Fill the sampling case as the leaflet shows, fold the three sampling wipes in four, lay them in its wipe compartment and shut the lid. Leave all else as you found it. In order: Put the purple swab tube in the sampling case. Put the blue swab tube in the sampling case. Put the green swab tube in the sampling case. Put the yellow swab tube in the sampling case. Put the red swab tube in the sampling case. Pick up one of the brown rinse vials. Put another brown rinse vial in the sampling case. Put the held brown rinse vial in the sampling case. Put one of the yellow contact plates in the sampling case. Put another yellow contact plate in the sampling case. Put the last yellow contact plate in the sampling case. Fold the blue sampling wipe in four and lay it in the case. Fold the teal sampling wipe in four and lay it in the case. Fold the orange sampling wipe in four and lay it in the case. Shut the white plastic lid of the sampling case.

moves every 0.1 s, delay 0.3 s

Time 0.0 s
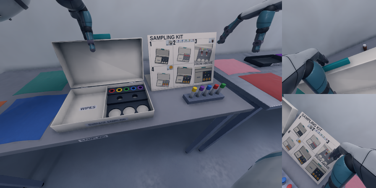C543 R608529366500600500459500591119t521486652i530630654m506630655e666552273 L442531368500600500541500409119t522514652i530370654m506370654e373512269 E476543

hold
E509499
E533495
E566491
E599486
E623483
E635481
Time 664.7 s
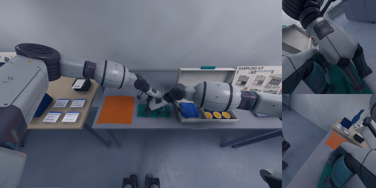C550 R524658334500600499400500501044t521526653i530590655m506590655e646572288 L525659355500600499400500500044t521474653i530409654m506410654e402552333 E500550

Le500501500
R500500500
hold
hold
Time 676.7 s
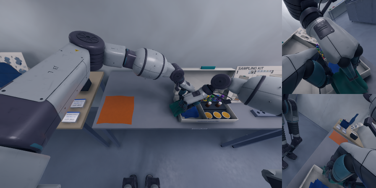C550 R579641334500600500400500500000t519547654i528563655m506563654e667554251 L579641355500600499400500500000t520452654i531438655m506438653e450546341 E500550

R520510500 L520509500e518515497
R520510500 L520509500e516522496
R520509500 L520510500e515527495
R520509501 L519510501e514528494
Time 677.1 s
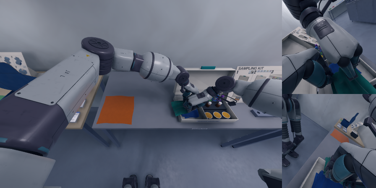C550 R587645334500600500400500500000t519547654i528563655m506563654e667553248 L588646355500600499400500500000t520452654i531438655m506438653e458552340 E500550

R519509501 L519509501e514528493
R517508500 L517508500e513526493
R514507499 L513507500e511524493
R510504500 L509504500e507518494
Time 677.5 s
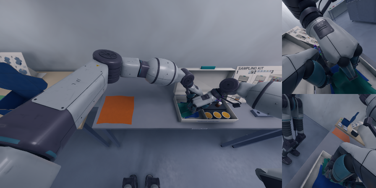C550 R596649334500600500400500500000t519547654i528563655m506563654e668553246 L597650355500600499400500500000t520452654i531438655m506438653e465564337 E500550

R505502500 L505502500e504512496
R501502500 L502502500e502507498
Le501502499
hold
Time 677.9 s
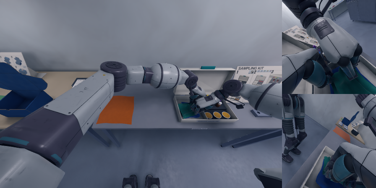C550 R601651334500600500400500500000t519547654i528563655m506563654e668553245 L602652355500600499400500500000t520452654i531438655m506438653e468573335 E500550

L500500500
hold
hold
R502501500 L502501501e502505499
